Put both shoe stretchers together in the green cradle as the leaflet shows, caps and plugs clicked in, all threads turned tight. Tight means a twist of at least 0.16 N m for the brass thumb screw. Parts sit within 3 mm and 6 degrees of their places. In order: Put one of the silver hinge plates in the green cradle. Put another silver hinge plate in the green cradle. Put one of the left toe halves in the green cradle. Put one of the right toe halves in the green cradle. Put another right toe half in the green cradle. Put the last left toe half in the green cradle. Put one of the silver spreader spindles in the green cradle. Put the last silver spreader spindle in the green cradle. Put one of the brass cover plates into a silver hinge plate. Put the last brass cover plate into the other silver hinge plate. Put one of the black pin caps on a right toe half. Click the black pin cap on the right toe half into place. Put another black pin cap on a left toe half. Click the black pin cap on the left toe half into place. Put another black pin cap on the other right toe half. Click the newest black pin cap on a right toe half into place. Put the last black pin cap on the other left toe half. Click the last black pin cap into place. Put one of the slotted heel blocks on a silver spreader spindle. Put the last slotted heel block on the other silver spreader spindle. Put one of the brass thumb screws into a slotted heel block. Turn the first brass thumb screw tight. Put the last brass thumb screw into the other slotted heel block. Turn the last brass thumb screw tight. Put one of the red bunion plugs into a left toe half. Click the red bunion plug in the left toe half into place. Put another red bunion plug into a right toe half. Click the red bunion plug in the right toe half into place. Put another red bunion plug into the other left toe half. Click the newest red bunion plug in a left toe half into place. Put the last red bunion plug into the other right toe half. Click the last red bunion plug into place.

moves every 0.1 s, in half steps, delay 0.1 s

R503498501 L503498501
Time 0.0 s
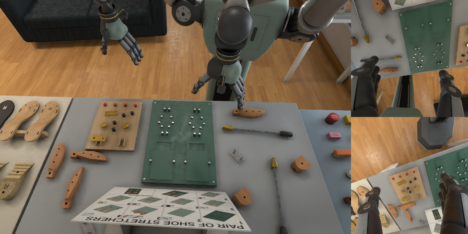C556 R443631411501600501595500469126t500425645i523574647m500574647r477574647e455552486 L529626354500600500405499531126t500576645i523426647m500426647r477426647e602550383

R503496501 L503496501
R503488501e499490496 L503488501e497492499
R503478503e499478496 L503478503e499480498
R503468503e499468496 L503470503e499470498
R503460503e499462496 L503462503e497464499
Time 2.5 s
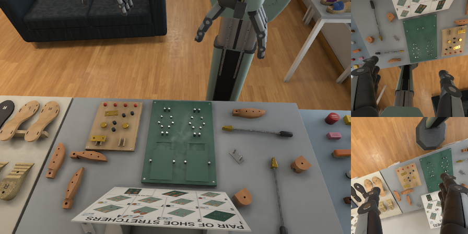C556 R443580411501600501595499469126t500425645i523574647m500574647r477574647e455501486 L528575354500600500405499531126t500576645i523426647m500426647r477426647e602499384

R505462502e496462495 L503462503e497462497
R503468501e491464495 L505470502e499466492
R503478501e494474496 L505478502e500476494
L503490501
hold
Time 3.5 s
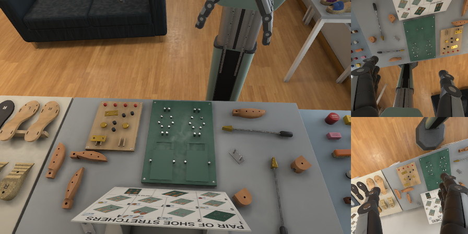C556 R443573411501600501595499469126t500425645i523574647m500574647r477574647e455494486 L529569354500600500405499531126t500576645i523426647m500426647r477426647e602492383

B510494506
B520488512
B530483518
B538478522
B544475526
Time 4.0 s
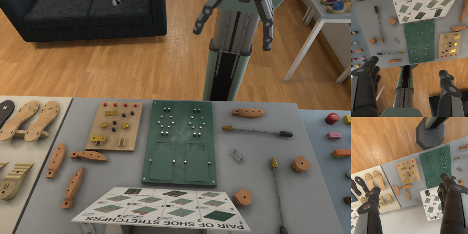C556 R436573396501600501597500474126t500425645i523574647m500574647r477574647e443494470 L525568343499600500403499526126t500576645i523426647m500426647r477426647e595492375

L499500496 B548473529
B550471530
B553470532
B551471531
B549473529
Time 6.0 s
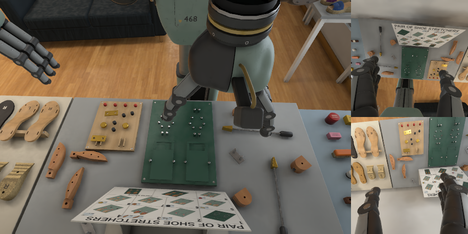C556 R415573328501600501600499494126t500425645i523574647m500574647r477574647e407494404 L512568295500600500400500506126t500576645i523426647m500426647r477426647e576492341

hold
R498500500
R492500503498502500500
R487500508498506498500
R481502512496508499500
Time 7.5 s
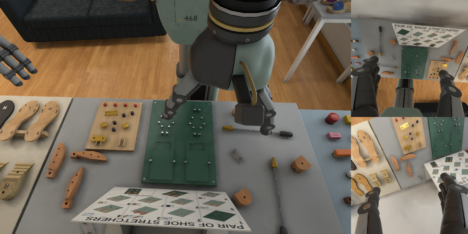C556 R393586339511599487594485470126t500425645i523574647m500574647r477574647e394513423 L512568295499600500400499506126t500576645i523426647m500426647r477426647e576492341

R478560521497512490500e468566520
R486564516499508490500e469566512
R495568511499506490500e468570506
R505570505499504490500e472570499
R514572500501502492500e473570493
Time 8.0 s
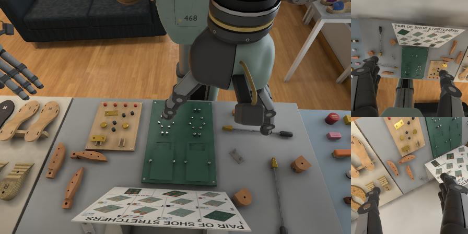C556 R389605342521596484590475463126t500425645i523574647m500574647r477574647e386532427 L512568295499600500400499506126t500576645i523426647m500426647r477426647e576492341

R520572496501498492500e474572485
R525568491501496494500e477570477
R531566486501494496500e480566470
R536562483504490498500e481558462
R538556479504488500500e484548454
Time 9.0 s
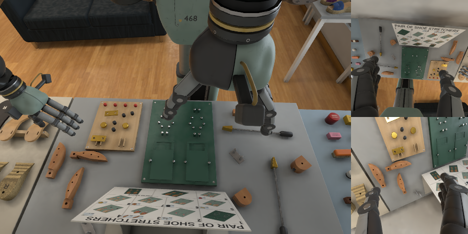C556 R405637332525597493594474479126t500425645i523574647m500574647r477574647e377559408 L512568295500600500400499506126t500576645i523426647m500426647r477426647e576492341

R520520481501486510500e498508448
R516516482501486512500
R510512483502486514500
R506510487502486514500
R503504488500488514500e502496466
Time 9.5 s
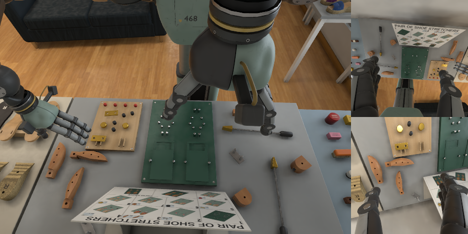C556 R408642326514599498599486492126t500425645i523574647m500574647r477574647e377561396 L512568295500600500400499506126t500576645i523426647m500426647r477426647e576492341

R501500490499490512500e502486468 Le495500495
R499500492501492512500e505486471
R495496491499492512500e505486473
R493496493501492510500e505486477
R496498497501494508500e504490483
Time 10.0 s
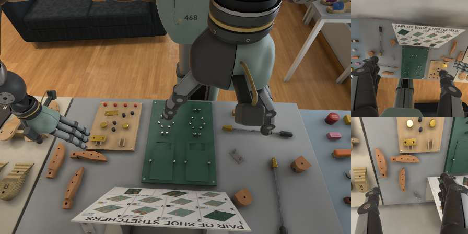C556 R406642324504600500600496500126t500425645i523574647m500574647r477574647e378557389 L512568295499600500400499506126t500576645i523426647m500426647r477426647e576491340

R498496496499496508500
R500496500
R500498502500500502500
hold
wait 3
R504496503
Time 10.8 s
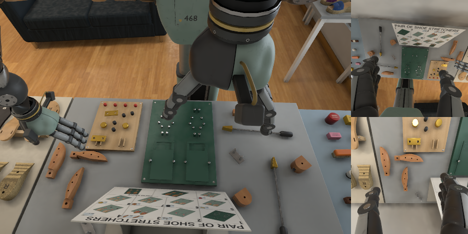C556 R405642323500600500600500502126t500425645i523574647m500574647r477574647e378557388 L512568295500600500400499506126t500576645i523426647m500426647r477426647e576492341

R506494503
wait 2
R502498504
hold
L505504505500496500500t500497500i500503500m500503500r500503500
L511518511500488500500t500494500i500506500m500506500r500506500
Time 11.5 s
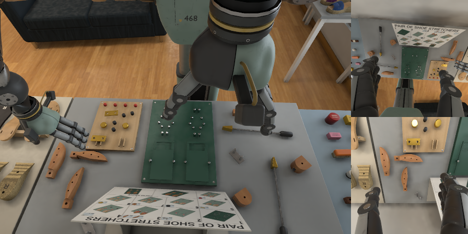C556 R406642323500600500600500502126t500425645i523574647m500574647r477574647e378557388 L512569295500600500400499505126t500576645i523426647m500426647r477426647e576492340

L520540518500476500500t500491500i500509500m500509500r500509500
L531566526500462500500t500490500i500510500m500510500r500510500
L541588535500448500500t500490500i500511500m500511500r500511500
L545600541500440500500t500492500i500511500m500511500r500511500
L548606543500436500500t500494500i500511500m500511500r500511500e555556459
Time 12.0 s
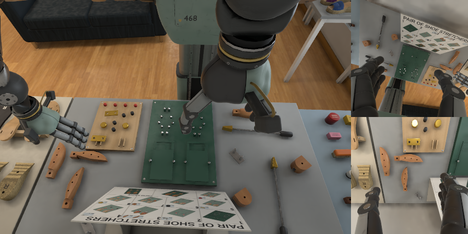C556 R406642323500600500600500502126t500425645i523574647m500574647r477574647e378557388 L519586301500600500404500471104t500563645i523441647m500441647r477441647e591502330

L548608544500434500500t500494500i500511500m500511500r500511500
L546610547500434500500t500493500i500511500m500511500r500511500
L546608545498436500500t500492500i500511500m500511500r500511500
L548610544500434500500t500491499i500511500m500511500r500511500
L550610542500434500500t500491499i500505500m500505500r500505500e527566473
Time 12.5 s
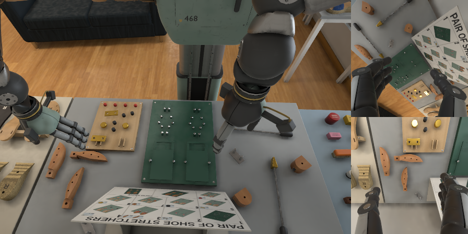C556 R406642323500600500600500502126t500425645i523574647m500574647r477574647e378557388 L532616312500600500439500421079t500554646i523457647m500457647r477457647e603520320

L550610542500434500500t500490500i500505500m500505500r500505500e523566475
R502498502 L548606544500434500500t500490500i500503500m500503500r500503500e523572477
L548608546500432500500t500490500e522580479
L548610544498432500500t500499500i500503500m500503500r500503500
L548610543498434500500t500500499i500501500m500501500r500501500
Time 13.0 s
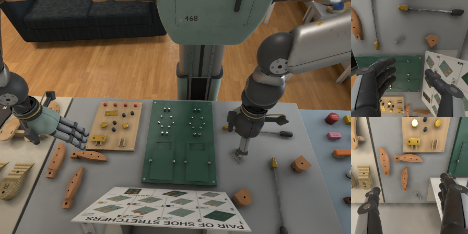C556 R406642323500600500600500502126t500425645i523574647m500574647r477574647e378557388 L545647323500600500499500400060t500541645i523463647m500463647r477463647e609541314

L550610544500434500500t500498500
L547604541500438500500i500501500m500501500r500501500e526590501
L539598536498448500500t500494499i500503499m500503499r500503499e527590507
L527584527498464500500t500498500i500500499m500500499r500500499e532590514
L516558514500482500500t500498500i500499500m500499500r500499500
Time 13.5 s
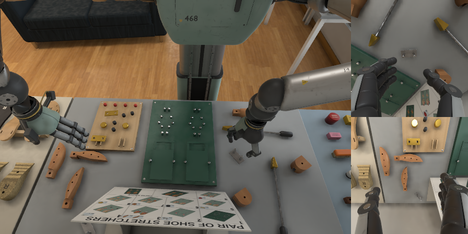C556 R406642323500600500600500502126t500425645i523574647m500574647r477574647e378556388 L556676333500600500552500415055t500538645i523465646m500465646r477466646e617566315

L507534505
L502516502
hold
L500498502
hold
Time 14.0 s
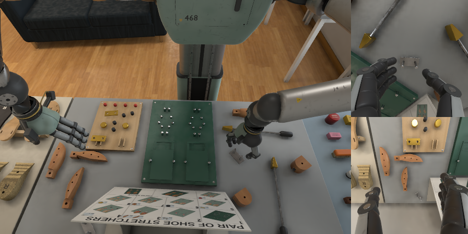C556 R406642323500600500600500502126t500425645i523574647m500574647r477574647e378556388 L557683333500600500556500417056t500537645i523464647m500464647r477464647e617570316

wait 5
L502498504
hold
L502498502
hold
hold
L500512500500498502500
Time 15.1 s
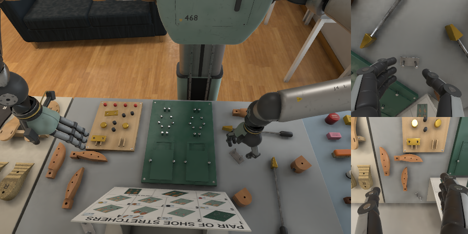C556 R406642323500600500600500502126t500425645i523574647m500574647r477574647e378556388 L557682334500600500556500417056t500537645i523464647m500464647r477464647e617570316

L500524498
L500532500500498500500
L500534500e503534506
L500532500e507540511
L502524502e507532511
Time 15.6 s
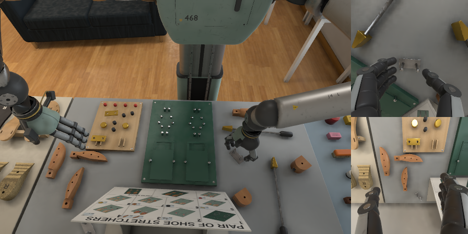C556 R406642323500600500600500502126t500425645i523574647m500574647r477574647e378557388 L557690333499600500557501418056t500537645i523464647m500464647r477464647e618578318

L502512502e507514505
L502502502e502504502
Le502500500
hold
hold
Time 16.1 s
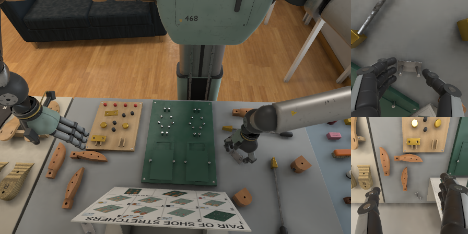C556 R406642323500600500600500502126t500425645i523574647m500574647r477574647e378557388 L557692333499600500557500418056t500537645i523464647m500464647r477464647e619580318

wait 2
Lt500497500i500504500m500504500r500504500
L500500502t500493500i500507500m500507500r500507500
Lt500490500i500510500m500510500r500510500
Lt500499500i500501500m500501500r500501500
Lt500496499i500502499m500502499r500502499
Lt500495499i500501499m500503499r500501499
L502492502m500503499
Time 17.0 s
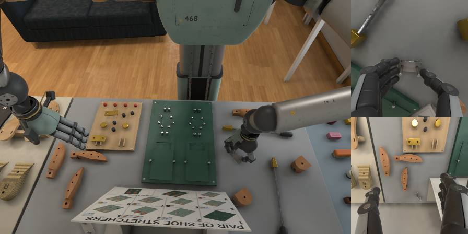C556 R406642323500600500600500502126t500425645i523574647m500574647r477574647e378557388 L556693333499600500557500418043t500531645i523471646m500470646r477471646e618580318

L502478502t500494499i500503500m500504500r500503500
L500462502500498502500m500505499
L496448502500496502500m500506499
L480446504500486500500i500502500m500507499r500502500
L457448509500472498500e452474472
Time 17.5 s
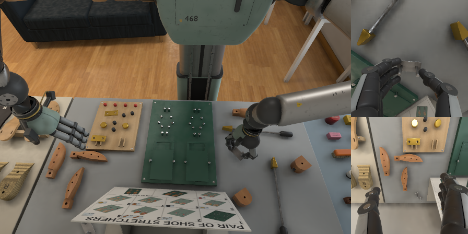C556 R406642323500600500600500502126t500425645i523574647m500574647r477574647e378557388 L555682333499600500561501421042t500529645i523474646m500469647r477474646e619575317

L430462517500454498500t500495499e421494465
L406482522500440500500m500507499e399514468
L392496525500430500500e382528474
L390498526500428500500e370508478
L400504524500434500500e380506489
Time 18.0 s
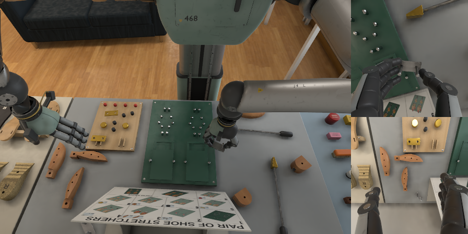C556 R406642323500600500600500502126t500425645i523574647m500574647r477574647e378557388 L528677339499600500594501466042t500529645i523475646m500469647r477475646e589576309

L422514520500446500500e413520501
L448524517500462502500e446528507
L477528507500480502500
L498520502
L502508502
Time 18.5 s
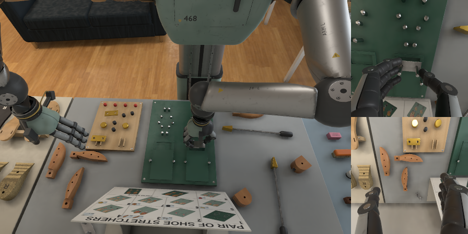C556 R406642323500600500600500502126t500425645i523574647m500574647r477574647e378557388 L516683342499600501600501496042t500529645i523475646m500469647r477475646e576582310

hold
hold
hold
hold
hold
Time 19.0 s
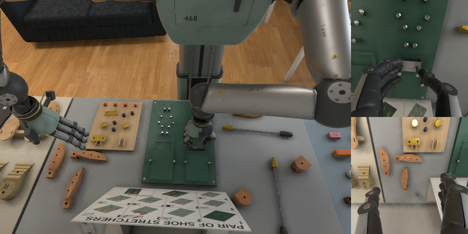C556 R406642323500600500600500502126t500425645i523574647m500574647r477574647e378557388 L516683342499600501600501495042t500529645i523475646m500469647r477475646e576582311

hold
hold
L502504504493500507500
L503512506485500512500
L505516505485500512500
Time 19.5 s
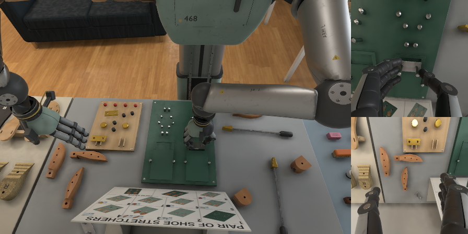C556 R406642323500600500600500502126t500425645i523574647m500574647r477574647e378557388 L516685343495600495600505495042t500529645i523475646m500469647r477475646e577584311

L504518503487500510500
L504512503
L505502505
L505498505
L507498507
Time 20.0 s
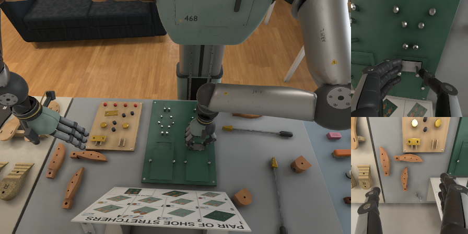C556 R406642323500600500600500502126t500425645i523574647m500574647r477574647e378557388 L516687343490599490599509495042t500529645i523475646m500469647r477475646e579586312

hold
L504500503
L502502500508500497500
L500502496513500492500
L499504494515500492500i500501500m500509498r500501500
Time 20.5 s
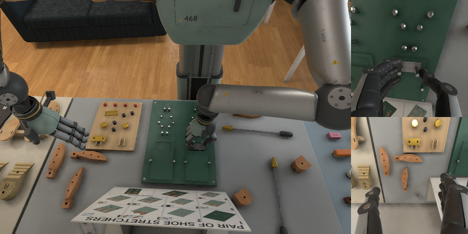C556 R406642323500600500600500502126t500425645i523574647m500574647r477574647e378557388 L517688343493600495600507495042t500528644i523475646m500469647r477475646e579586311

L499504494515500492500
L500502496509500495500
L500500498
L500500500
hold
hold
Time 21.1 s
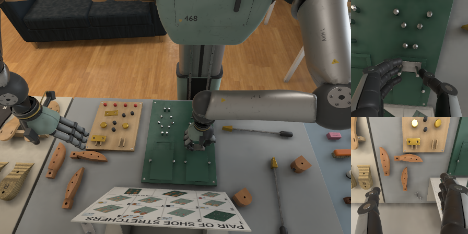C556 R406642323500600500600500502126t500425645i523574647m500574647r477574647e378557388 L516689342497600502600503495042t500529644i523476646m500470647r477476646e579586311

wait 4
Lt500498500m500504500
Lt500499500m500501500
Lt500501500i500499500m500499500r500499500
hold
Lt500501500i500498500m500499500r500498500
Lt500502500i500498500m500499500r500498500
Lt500505500i500494500m500495500r500494500
Lt500508500i500491500m500494500r500491500
Lt500506500m500496500
Lt500503500
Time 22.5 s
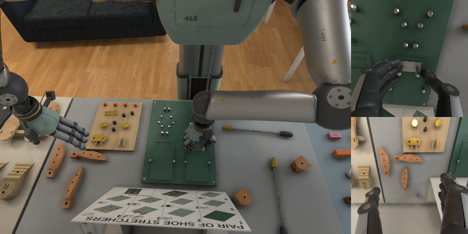C556 R406642323500600500600500502126t500425645i523574647m500574647r477574647e378557388 L516689342497600502600503495054t500535645i523469646m500464647r477469646e578586311

R502498500500498500500t500501500i500499500m500499500r500499500 L502496502t500501500i500497500m500501499r500497500
R505504491500486500500t500505500i500495500m500495500r500495500 L502484502m500501500
R509514479498472500500t500508500i500492500m500492500r500492500e508488471 L502466502m500501500
R513526458498450502500t500510500i500490500m500490500r500490500e512484448 L504448501
R517536440496428502500t500510500i500490500m500490500r500490500e518484433 L506436499e501450488
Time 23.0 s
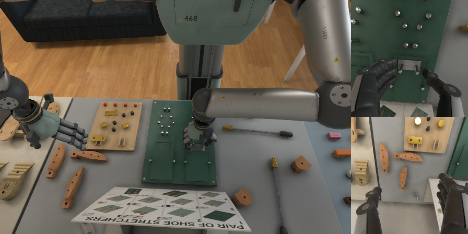C556 R407644319500600499598500518118t500431645i523567647m500567647r477567647e379554382 L516683342497600502600503495055t500537645i523465646m500464647r477465646e579582310

R522546431496414502500t500508500i500489500m500489500r500489500e525488422 L514428496e500424484
R523546423496408502500t500507499i500489499m500489499r500489499e530492418 L524426495e512418486
R524548420497404504500t500506499i500489499m500489499r500489499 L541426493
R524550420495402505500t500506500i500490500m500490500r500490500e537518421 L563434486
R524550420495402505500t500507499i500489500m500489500r500489500e541520424 L584450480
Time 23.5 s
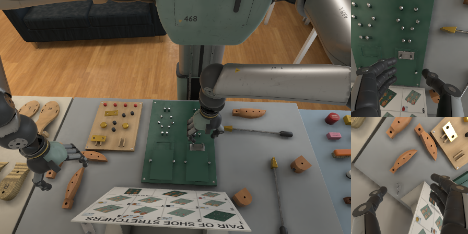C556 R412658298499600497551503586091t500442645i523551646m500551646r477551646e387554359 L523664340497600502600503495055t500537645i523465646m500464647r477465646e588563308

R524550420495404507500t500508499i500489500m500489500r500489500 L600468476500500498500
R522548419495404509500t500510500i500490500m500490500r500490500 L610486474
R523548423495406507500t500510500i500495500m500495500r500495500 L615494472
R520554431497414506500t500510500i500496500m500496500r500496500 L619498471500498498500
R517554443497428506500t500510500e552548449 L617500471e621486568
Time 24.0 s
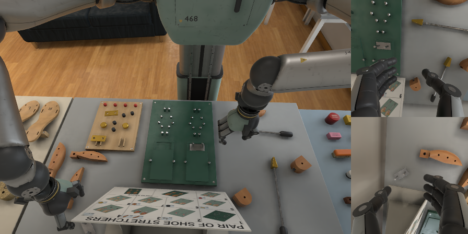C556 R417672275499600493464506593067t500453645i523538646m500538646r477538646e403559339 L552658331497600501600503495055t500537645i523465646m500464647r477465646e622557318

R510550467497454504500t500500501e533554472 L617500471498500498500e619488580
R503538490496482502500t500503500i500496500m500496500r500496500 L615498470e608494590
R500518500t500502500i500499500m500499500r500499500 L617498471e601502598
Rt500505499 L615500472e580510595
R500498504t500501500 L603506473498500498500e558508579
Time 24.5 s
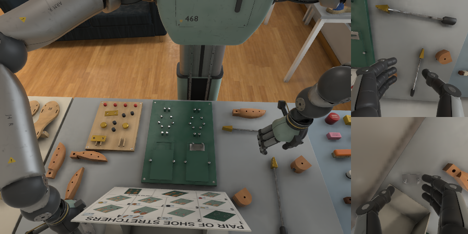C556 R419682268499600491438507578058t500459645i523535646m500535646r477535646e407566335 L584658322498600500600502496055t500537645i523465646m500464647r477465646e652557343

Rt500504500i500499500m500499500r500499500 L586512477e538510560
Rt500502500i500501500m500501500r500501500 L553520485
L520526496
L504516500
hold
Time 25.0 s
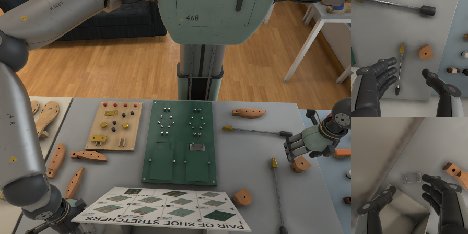C556 R419682268499600491439507579056t500462645i523535646m500535646r477535646e407567335 L600663317499600500600501496055t500537645i523465646m500464647r477465646e658559352

hold
hold
hold
hold
R498500502
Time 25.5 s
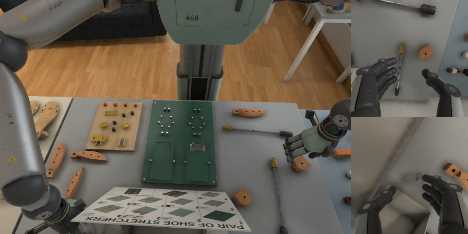C556 R419682269499600490439507579056t500462645i523536646m500536646r477536646e407567335 L600663317499600499600501496055t500537645i523465646m500464647r477465646e658559352

R496500502 L498498500
hold
hold
R500498502
hold
R500506502
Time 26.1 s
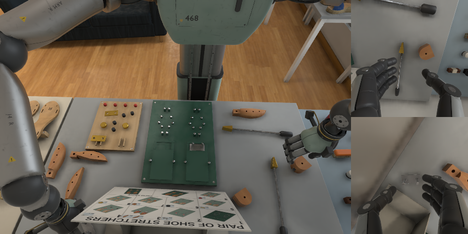C556 R419683268499600491439507579056t500462645i523536646m500536646r477536646e407567335 L600663317499600499600501496055t500537645i523465646m500464647r477465646e657559352

R500518502
R500528502500498500500
R500534504
R502536504
R500528502
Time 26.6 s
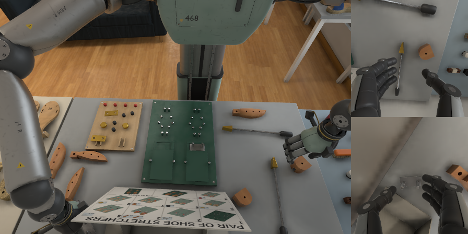C556 R419691269499600491438507578056t500462645i523536646m500536646r477536646e410572334 L600663317499600499600501496055t500537645i523465646m500464647r477465646e658559352

R500516502
hold
R500500504
hold
hold
